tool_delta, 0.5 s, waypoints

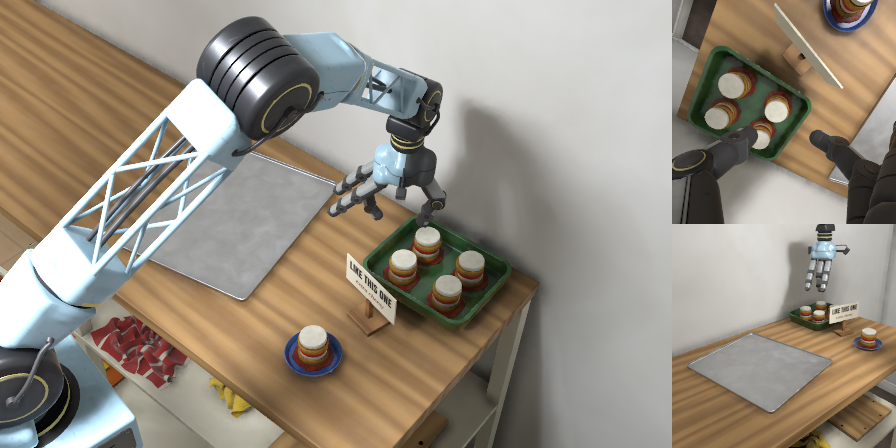R 135 1133 1175, -1 100 1, -98 -1 19, 64, tips 0 -45 176, 30 125 157, 0 42 178, -30 125 157. Base. Camera 2195, 1 70 71, 100 -1 0

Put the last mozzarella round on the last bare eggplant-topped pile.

R540531480500501500501t500499500i500499501m500501500r500500500 B500500500
